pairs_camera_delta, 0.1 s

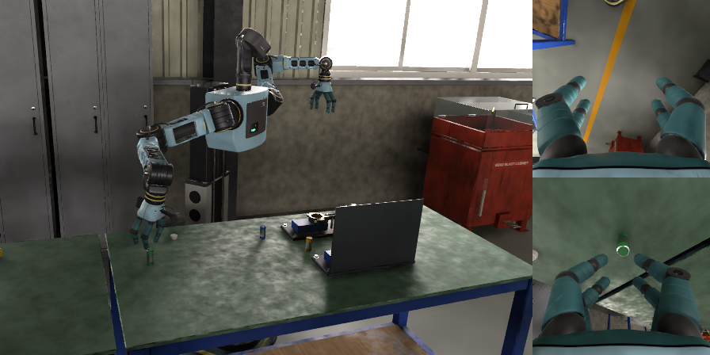R -363 188 1532, -26 89 37, -36 26 -90, 33, tips 19 -25 131, 19 25 131, -19 25 131, -19 -25 131. L 278 -345 2518, -5 95 30, -66 -26 70, 92, tips 18 54 131, 19 -55 131, -19 -54 131, -19 54 131. Base. Camera 1594, 5 -95 -31

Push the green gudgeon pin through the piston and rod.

R: position x=-1 y=+7 z=+2 rotation rx=+0.0 ry=+0.5 rz=+0.1 grip=+1 thumb thumb_x=+0 thumb_y=+0 thumb_z=+0 index index_x=+0 index_y=+0 index_z=+0 middle middle_x=+0 middle_y=+1 middle_z=+0 ring ring_x=+0 ring_y=+0 ring_z=+0 | L: position x=+0 y=+0 z=+0 thumb thumb_x=+0 thumb_y=+0 thumb_z=+0 index index_x=+0 index_y=+0 index_z=+0 middle middle_x=+0 middle_y=-1 middle_z=+0 ring ring_x=+0 ring_y=+0 ring_z=+0 | base forward=+0 left=+0 turn_left=+0.0
